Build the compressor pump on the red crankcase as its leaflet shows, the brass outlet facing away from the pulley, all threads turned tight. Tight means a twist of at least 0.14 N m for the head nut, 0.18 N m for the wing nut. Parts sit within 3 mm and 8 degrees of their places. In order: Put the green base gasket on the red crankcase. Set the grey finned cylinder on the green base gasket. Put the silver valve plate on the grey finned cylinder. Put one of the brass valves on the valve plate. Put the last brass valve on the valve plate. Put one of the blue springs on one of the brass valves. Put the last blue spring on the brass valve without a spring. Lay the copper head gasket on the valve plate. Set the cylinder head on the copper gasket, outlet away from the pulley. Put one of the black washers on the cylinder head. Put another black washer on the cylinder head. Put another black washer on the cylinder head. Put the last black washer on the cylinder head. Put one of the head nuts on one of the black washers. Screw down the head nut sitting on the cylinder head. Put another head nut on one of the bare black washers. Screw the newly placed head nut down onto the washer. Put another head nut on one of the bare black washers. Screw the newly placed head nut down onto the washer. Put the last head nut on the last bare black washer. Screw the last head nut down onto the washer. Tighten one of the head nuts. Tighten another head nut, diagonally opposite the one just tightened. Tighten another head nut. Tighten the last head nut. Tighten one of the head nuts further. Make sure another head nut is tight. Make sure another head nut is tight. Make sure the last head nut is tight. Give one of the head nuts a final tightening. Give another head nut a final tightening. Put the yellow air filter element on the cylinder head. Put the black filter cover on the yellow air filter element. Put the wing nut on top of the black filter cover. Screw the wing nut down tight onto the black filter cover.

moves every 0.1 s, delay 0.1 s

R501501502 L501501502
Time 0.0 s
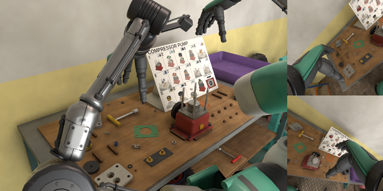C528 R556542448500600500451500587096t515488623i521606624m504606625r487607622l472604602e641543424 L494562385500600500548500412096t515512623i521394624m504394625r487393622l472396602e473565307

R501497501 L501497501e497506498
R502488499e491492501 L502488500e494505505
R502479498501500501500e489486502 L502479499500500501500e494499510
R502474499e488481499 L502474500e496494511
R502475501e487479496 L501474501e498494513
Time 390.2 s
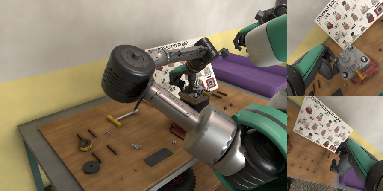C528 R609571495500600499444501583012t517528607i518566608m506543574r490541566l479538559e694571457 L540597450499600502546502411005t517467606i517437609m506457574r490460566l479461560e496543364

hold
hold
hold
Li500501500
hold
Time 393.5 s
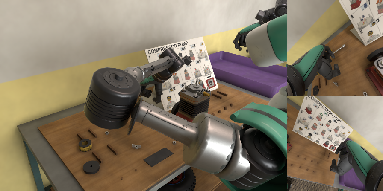C528 R609570494500600499444500583012t517528607i518566608m506543574r490541566l479538559e694571457 L503608446499600501568502426011t517472606i518434608m506457574r490460566l479461560e487551349

L448527494500489500500
L448526494500488500500
L448526494500488501500
L450527494500489501500e496512492
L455528495500490501500
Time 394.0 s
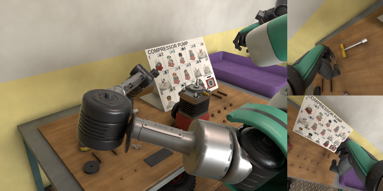C528 R609570494500600499444500583012t517528607i518566608m506543574r490541566l479538559e694571457 L476621442499600500581501441011t517472606i518434608m506457574r490460566l479461560e484559344

L463527496501492501500
L478525497501495500500
L491519499
L500510500500499501500
hold
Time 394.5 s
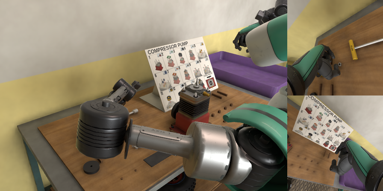C528 R608571494500600499444501583012t517528607i518566608m506543574r490541566l479538559e694571457 L465632441499600501585501448011t517472606i518434608m506457574r490460566l479461560e483564345

hold
hold
hold
L502506499500501500500
L503511498
L502518497500501500500
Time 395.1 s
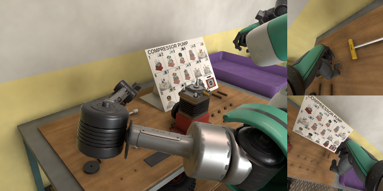C528 R609571494500600499444501583012t517528607i518566608m506543574r490541566l479538559e694571457 L466634441499600501585501448011t517472606i518434608m506457574r490460566l479461560e483564345

L502519498
L501517499
L501511500
hold
L502502500
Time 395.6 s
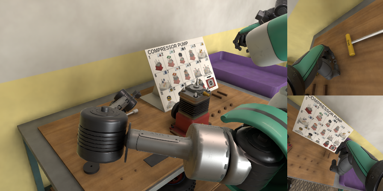C528 R609571494500600499444501583012t517528607i518566608m506543574r490541566l479538559e694571457 L466641440499600501585501447011t517472606i518434608m506457574r490460566l479461560e483567345

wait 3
L501501500
hold
L501502500
hold
L502502500
Lt500500501
hold
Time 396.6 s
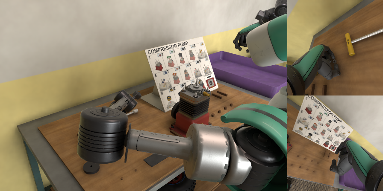C528 R609570494500600499444500583012t517528607i518566608m506543574r490541566l479538559e694571457 L466641441499600501585502447011t517471606i517435608m506457574r490460566l479461560e483567345

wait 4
Li499500501
hold
Lt501499501i500501501
Lt501495500i501505500
hold
Lt500496500i500505500
L501501500i500505500
Li501505500
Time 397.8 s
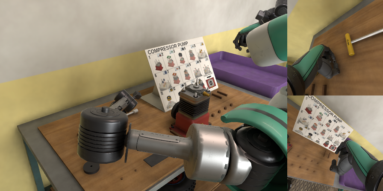C528 R609570494500600499444500583012t517528607i518566608m506543574r490541566l479538559e694571457 L466641441499600501585502447003t518467607i518440608m506457574r490460566l479461560e483567345

L501502499t500498500i501505500
Lt500500499i500501499
Lt500498498i500502498m500500498r500500498l500499498
Lt501496497i501504497m500500497r500500497l501500497
L501501500m500500497l501500497
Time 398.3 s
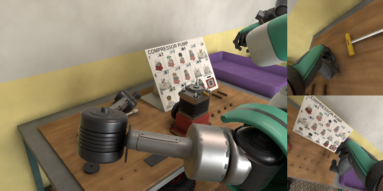C528 R609570494500600499444501583012t517528607i518566608m506543574r490541566l479538559e694571457 L466641440499600501585502447002t518466606i519442607m506457573r490460564l479461558e483568345

Lt500496498i500505498m500500497r500500497l501500497
Lm500500497r500500497
Li501505498m500500497l500500498
Lm500500497r499500497l500500498
hold
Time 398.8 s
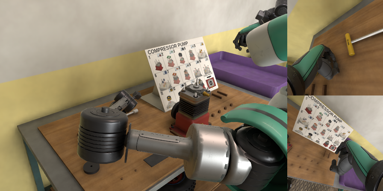C528 R609570494500600499444500583012t517528607i518566608m506543574r490541566l479538559e694571457 L466641440499600501585502447002t518466606i519442607m506457568r490460560l479461554e483568345

L502501500m500500497r500499497l500499498
hold
Lm500500497r500499498l500499498
hold
Lm500499498r499499499l500499499
hold
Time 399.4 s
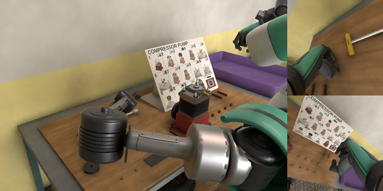C528 R609570494500600499444500583012t517528607i518566608m506543574r490541566l479538559e694571457 L466641440499600501585502447002t518466606i519442607m506456563r490458557l478459551e483568345

hold
L501500500i500506498m500499500r500499499l500499500
L501499500
L501497500
L501494500
L502490500
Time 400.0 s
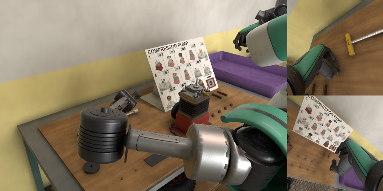C528 R609571494500600499444501583012t517528607i518566608m506543574r490541566l479538559e694571457 L466640440499600501585501447002t518466606i518442608m506455563r490457556l478458551e483567345

L504486500
L514480499500501500500
L526475499
L538472500500502500500
L546473500e502487499
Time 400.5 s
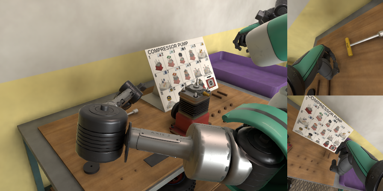C528 R609570494500600499444501583012t517528607i518566608m506543574r490541566l479538559e694571457 L474629440499600501584502446002t518466606i518442608m506455563r490457556l478458551e483564343

L550473500500502500500e503485502
L551473499499502500500e503486504
L551474499499503500500e505486507
L551474500
L551473500500502500500
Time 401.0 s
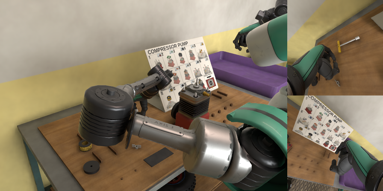C528 R609571494500600499444501583012t517528607i518566608m506543574r490541566l479538559e694571457 L499616440498600501582502443002t518466606i518442608m506455563r490457556l478458551e486555348

L551472500500502500500
L551473500499503500500
L551473500499503500500e511481515
L551474500e513480516
L551473499500502500500e514481515
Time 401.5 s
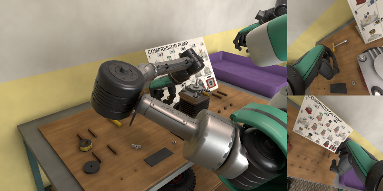C528 R609570494500600499444500583012t517528607i518566608m506543574r490541566l479538559e694570457 L524601439498600501580503440002t518466606i518442608m506455563r490457556l478458551e492546359

L551474499e515483516
L549474500500502500500e517482515
L545478500500502499500
L539484499499502499500
L525496500
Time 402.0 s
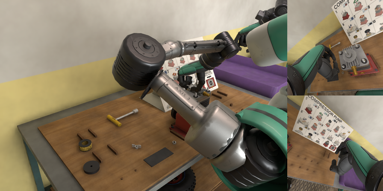C528 R609570494500600499444501583012t517528607i518566608m506543574r490541566l479538559e694571457 L546590439498600501578502437002t518466606i518442608m506455563r490457556l478458551e502537370

L513506501500501500500
L504508500
L502504500t500497499i501506496
hold
L502501500
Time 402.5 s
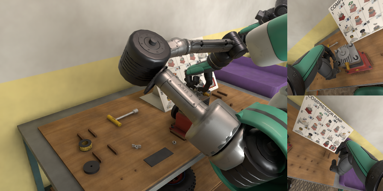C528 R608570494500600499444501583012t517528607i518566608m506543574r490541566l479538559e694571457 L549591439498600501577502437003t518466606i518442608m506455563r490457556l478458551e504537372

hold
hold
hold
L501501500
L501503500
L500504500
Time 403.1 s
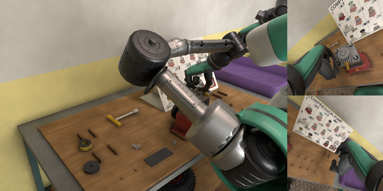C528 R609570494500600499444501583012t517528607i518566608m506543574r490541566l479538559e694571457 L549592439499600501577502437003t518466606i518442608m506455563r490457556l478458551e503537372

L501505500
L501505500
L502506500
L502506500
L502506500
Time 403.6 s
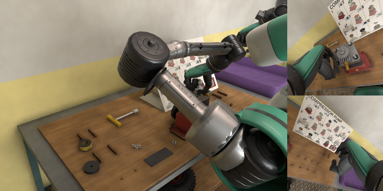C528 R609570494500600499444501583012t517528607i518566608m506543574r490541566l479538559e694571457 L549594439499600501577502437003t518466606i518442608m506455563r490457556l478458551e503538372

L502505500
L502505500
L501504500
hold
hold
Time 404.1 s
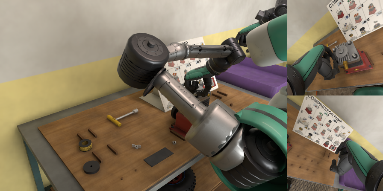C528 R609570494500600499444500583012t517528607i518566608m506543574r490541566l479538559e694571457 L549596439499600501577502436003t518467607i518442608m506455563r490457556l478458551e503539373

Lt500498499i500503499
Lt500499500i500500501
Lt500501500i500499500
Lt500502500i500498500
Lt500502500
hold
L502502499t500501500
L502503498
L501504498t500499500i500499500m500501502r500501502l500501501
Lm500501503l500501502
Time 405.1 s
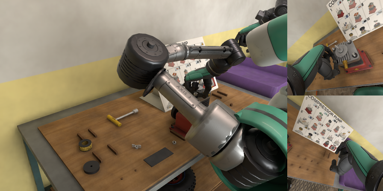C528 R609570494500600499444501583012t517528607i518566608m506543574r490541566l479538559e694571457 L549597438499600501577502437006t518469606i518440608m506455563r490458556l478458551e502539372

Li500499500
Lm500501505r500501504l501501504
Lm500500506r500501504
Lm500500506l500500503
Li500499500m500500502r500500502l500500502
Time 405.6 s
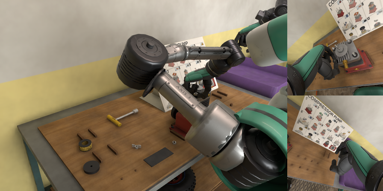C528 R609570494500600499444501583012t517528607i518566608m506543574r490541566l479538559e694571457 L549597438499600501577502437005t518468607i518439608m506456571r490459562l478460556e502539372

Lm500500502r500500502
Lm500500502r500500502l500500502
L502500501r500500502
L501499505r500500502
L499499509m500500501r500500502l501501501
L499499506
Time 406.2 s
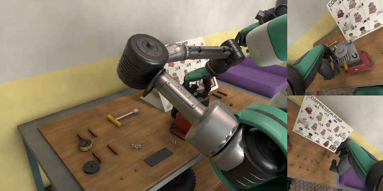C528 R609570494500600499444500583012t517528607i518566608m506543574r490541566l479538559e694571457 L549597440499600501577502436007t517469607i518438608m506457574r490460565l478460559e503539373

L499500500t500498499
L497501497
L496501497t500497498e492498486
L495500498t500496498e492500487
L494500499t499496498e491501487
